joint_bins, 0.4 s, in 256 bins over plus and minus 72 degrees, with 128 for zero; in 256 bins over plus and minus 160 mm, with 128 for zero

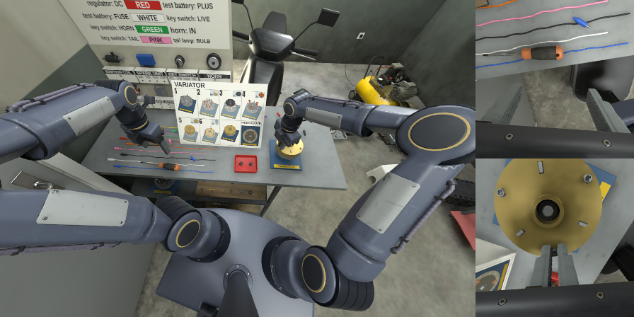R joints -7 44 24 89 -39 64 99, 485 -44 109, 0 0 -100, -77 -63 0, 7. L joints -15 -13 -37 115 -28 70 -15, 273 404 202, 0 0 -100, -3 -100 0, 80. Torso joints 528. Base. Head 17 59. Camera 37 21 676, 50 15 -85, 29 -96 0

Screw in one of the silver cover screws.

120 126 116 128 136 125 180 53 128 128 128 128 128 128 128 186 128 128 128 128 128 128
